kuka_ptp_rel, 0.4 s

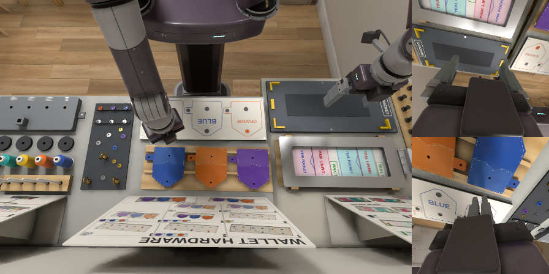R joints -16 35 17 97 2 31 -13, 448 -72 67, -1 1 -100, 47 -88 -1, 9. L joints 35 24 6 106 0 44 -35, 379 412 177, 0 0 -100, 0 -100 0, 94. Torso joints 744. Base. Camera 654 41 682, -32 -1 -95, -1 100 0

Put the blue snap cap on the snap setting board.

R: PTP_REL {A1 13.09, A2 -0.47, A3 0.62, A4 0.14, A5 0.41, A6 -0.33, A7 -20.43}
R: GRIP(9.5)
